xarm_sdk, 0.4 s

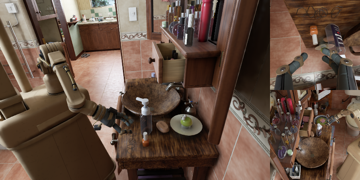R 149 -467 119, 60 -45 -66, 66 75 9, 30, tips 0 -23 122, 10 22 123, -10 22 123. Camera -150 -852 564, 58 64 -49, 71 -70 -7
arm.set_servo_cartesian([148.7, -467.3, 119.0, 172.3, 48.3, 133.1])
arm.set_gripper_position(244)
arm.move_thumb(0.0, -23.1, 121.8)
arm.move_index(9.7, 21.7, 123.1)
arm.move_middle(-9.7, 21.7, 123.1)

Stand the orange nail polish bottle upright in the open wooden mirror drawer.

arm.set_servo_cartesian([151.5, -485.2, 98.2, 179.8, 51.9, 145.4])
arm.set_gripper_position(248)
arm.move_thumb(0.0, -23.4, 121.8)
arm.move_index(9.7, 22.7, 122.7)
arm.move_middle(-9.7, 22.6, 122.7)
